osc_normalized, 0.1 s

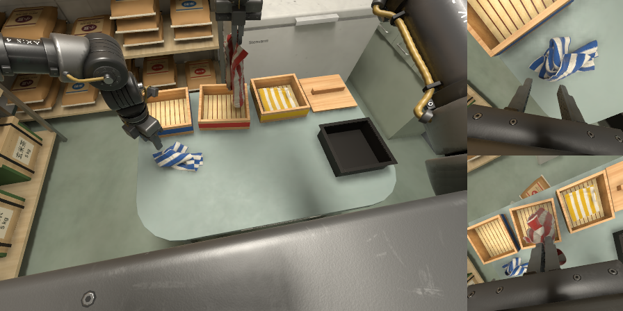R 689 -128 314, 17 -3 -99, -15 -99 0, 3. L 521 170 121, 0 0 -100, -71 -70 0, 45. Camera 115 -11 682, 48 -9 -87, -18 -98 0

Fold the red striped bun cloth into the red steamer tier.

[0.001, 0.014, -0.008, 0.007, 0.000, 0.000, 0.98, 0.000, 0.000, 0.000, 0.000, 0.000, 0.000, 0.19]
